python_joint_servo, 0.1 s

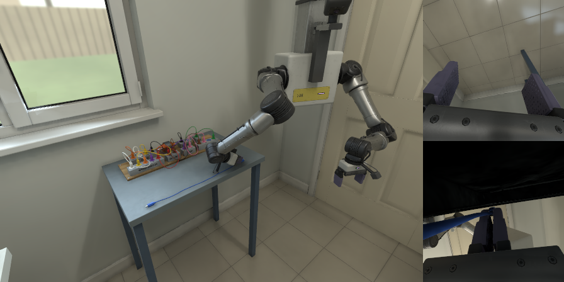R joints 87 13 131 98 -123 -93 -39, 249 -446 828, -40 75 -52, -88 -47 0, 5. L joints 40 13 -62 95 41 -102 64, 448 9 765, 0 0 -100, 0 -100 0, 94. Torso joints 311. Base. Camera 1133 -692 1371, -90 12 -43, 15 99 -5
right.servo_j([1.514, 0.218, 2.285, 1.713, -2.142, -1.631, -0.675])
right.gripper.move(0.005)
left.servo_j([0.691, 0.221, -1.083, 1.655, 0.717, -1.785, 1.115])
left.gripper.move(0.094)
torso.move(0.311)
base.move(0.000, 0.000, 0.000)

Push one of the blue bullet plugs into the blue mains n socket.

right.servo_j([1.586, 0.230, 2.219, 1.771, -2.176, -1.640, -0.699])
right.gripper.move(0.000)
left.servo_j([0.688, 0.219, -1.086, 1.650, 0.714, -1.779, 1.114])
torso.move(0.314)
